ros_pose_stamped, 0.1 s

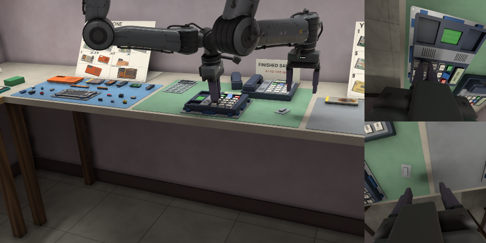R 271 -309 99, 0 0 -100, 0 -100 0, 71. L 242 -17 56, 9 -5 -99, 100 0 9, 13. Base. Camera -986 -480 494, 83 41 -38, 42 -91 -6
right_pose: {position: {x: 0.2715, y: -0.3094, z: 0.0993}, orientation: {x: -1.000, y: -0.002, z: -0.002, w: 0.002}}
right_gripper: {position: 0.0710}
left_pose: {position: {x: 0.2424, y: -0.0166, z: 0.0556}, orientation: {x: 0.706, y: 0.707, z: 0.012, w: 0.050}}
left_gripper: {position: 0.0130}
base: {forward: 0.0000, left: 0.0000, turn_left: 0.000}

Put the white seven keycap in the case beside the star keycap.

right_pose: {position: {x: 0.2719, y: -0.3095, z: 0.0995}, orientation: {x: -1.000, y: -0.002, z: -0.002, w: 0.002}}
left_pose: {position: {x: 0.2434, y: -0.0170, z: 0.0536}, orientation: {x: 0.703, y: 0.709, z: 0.023, w: 0.041}}
left_gripper: {position: 0.0090}
base: {forward: 0.0000, left: 0.0001, turn_left: 0.000}
